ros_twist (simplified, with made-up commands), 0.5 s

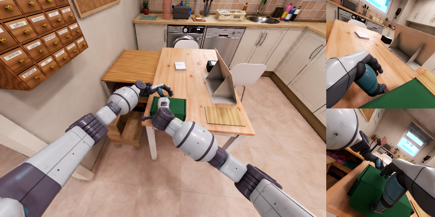R 725 42 827, 39 -2 -92, 92 -5 39, 99, tips 20 -1 153, 30 118 155, 6 118 154. L 914 5 780, -23 -77 -59, -96 29 0, 40, tips 21 -28 153, 30 -88 154, 6 -89 154. Base. Head 4 48. Camera 200 5 1424, 67 5 -74, 7 -100 0

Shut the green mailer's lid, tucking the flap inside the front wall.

right_twist: {linear: {x: -0.014, y: 0.001, z: 0.028}, angular: {x: 0.03, y: 0.26, z: 0.00}}
right_gripper: {position: 0.098}
right_thumb: {thumb_x: 0.002, thumb_y: -0.001, thumb_z: -0.001}
right_index: {index_x: 0.000, index_y: 0.000, index_z: 0.000}
right_middle: {middle_x: 0.000, middle_y: 0.000, middle_z: 0.000}
left_twist: {linear: {x: 0.000, y: 0.000, z: 0.000}, angular: {x: 0.00, y: 0.00, z: 0.00}}
left_gripper: {position: 0.040}
left_thumb: {thumb_x: 0.000, thumb_y: 0.000, thumb_z: 0.000}
left_index: {index_x: 0.000, index_y: 0.000, index_z: 0.000}
left_middle: {middle_x: 0.000, middle_y: 0.000, middle_z: 0.000}
cmd_vel: {linear: {x: 0.000, y: 0.000}, angular: {z: 0.000}}
head: {pan: 0.00, tilt: 0.00}
